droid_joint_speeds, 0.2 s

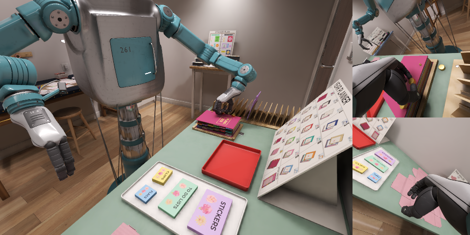R joints -16 64 9 122 46 -60 29, 396 -404 163, 0 0 -100, 100 0 0, 33, tips 15 23 124, 21 71 125, 4 71 125. L joints 39 43 -44 74 91 -86 -100, 409 279 53, 1 -1 -100, 40 92 -1, 8, tips 18 -30 107, 18 -62 108, 6 -44 74. Torso joints 387. Base. Camera 794 -447 427, -63 64 -44, 72 69 -2

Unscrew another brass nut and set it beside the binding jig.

[0.00, 0.00, 0.00, 0.01, 0.00, -0.01, 0.01, 0.65, 0.000, 0.000, 0.000, 0.000, 0.000, 0.000, 0.000, 0.000, 0.000, 0.56, -0.46, -0.53, -0.59, -0.36, -0.91, -1.51, 0.95, 0.000, -0.015, 0.000, -0.004, -0.011, -0.004, 0.000, 0.000, 0.000, 0.000, 0.000, 0.000, 0.00]
